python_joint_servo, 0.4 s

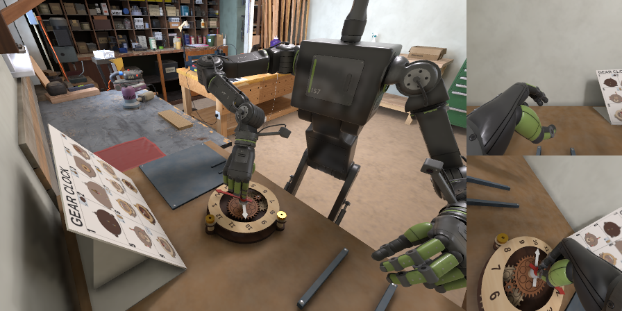R joints 86 29 -101 102 51 -55 61, 516 -29 931, 0 0 -100, 90 44 0, 0, tips 14 39 125, 18 50 125, 6 44 73, -10 40 65, -21 39 59. L joints 8 36 7 105 63 -34 13, 566 308 1029, 60 -56 -58, -78 -24 -58, 50, tips 15 -15 124, 23 -79 126, 6 -79 125, -10 -41 66, -21 -39 59. Torso joints 459. Base. Camera 886 252 1362, -63 -55 -54, -67 75 2
right.servo_j([1.495, 0.512, -1.768, 1.773, 0.885, -0.962, 1.064])
right.gripper.move(0.000)
right.move_thumb(0.014, 0.039, 0.125)
right.move_index(0.018, 0.050, 0.125)
right.move_middle(0.006, 0.044, 0.073)
right.move_ring(-0.010, 0.040, 0.065)
right.move_little(-0.021, 0.039, 0.059)
left.servo_j([0.142, 0.634, 0.120, 1.839, 1.102, -0.591, 0.224])
left.gripper.move(0.050)
left.move_thumb(0.015, -0.015, 0.124)
left.move_index(0.023, -0.079, 0.126)
left.move_middle(0.006, -0.079, 0.125)
left.move_ring(-0.010, -0.041, 0.066)
left.move_little(-0.021, -0.039, 0.059)
torso.move(0.459)
base.move(0.000, 0.000, 0.000)

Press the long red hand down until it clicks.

right.servo_j([1.473, 0.506, -1.773, 1.754, 0.865, -0.948, 1.064])
right.move_thumb(0.014, 0.044, 0.123)
right.move_index(0.018, 0.050, 0.124)
right.move_middle(0.006, 0.043, 0.073)
right.move_ring(-0.010, 0.040, 0.064)
right.move_little(-0.021, 0.039, 0.058)
left.servo_j([0.147, 0.633, 0.116, 1.833, 1.102, -0.591, 0.222])
left.move_index(0.023, -0.079, 0.125)
left.move_little(-0.021, -0.039, 0.060)
